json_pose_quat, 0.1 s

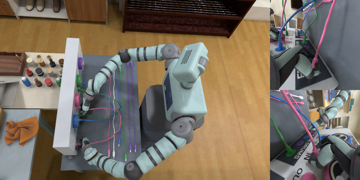R 591 29 162, 57 0 -82, 0 100 0, 4, tips 15 27 89, 15 49 91, 6 38 53. L 591 219 47, 58 1 -82, -1 100 0, 4, tips 16 -27 90, 15 -50 91, 5 -38 53. Base. Camera 414 456 1382, -13 -42 -90, -99 4 12
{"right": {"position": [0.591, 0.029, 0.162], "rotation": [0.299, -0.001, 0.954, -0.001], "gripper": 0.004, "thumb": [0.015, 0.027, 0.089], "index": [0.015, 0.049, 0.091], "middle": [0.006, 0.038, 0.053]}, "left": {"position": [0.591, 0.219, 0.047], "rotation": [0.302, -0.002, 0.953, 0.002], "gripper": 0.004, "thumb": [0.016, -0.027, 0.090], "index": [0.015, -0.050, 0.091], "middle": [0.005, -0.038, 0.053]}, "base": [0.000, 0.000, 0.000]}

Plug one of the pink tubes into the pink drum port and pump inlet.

{"right": {"position": [0.597, 0.028, 0.161], "rotation": [0.298, -0.001, 0.955, -0.002], "gripper": 0.000, "thumb": [0.015, 0.038, 0.085], "index": [0.017, 0.039, 0.085]}, "left": {"position": [0.596, 0.220, 0.046], "rotation": [0.303, -0.003, 0.953, 0.004], "gripper": 0.000, "thumb": [0.016, -0.038, 0.085], "index": [0.017, -0.039, 0.086]}}
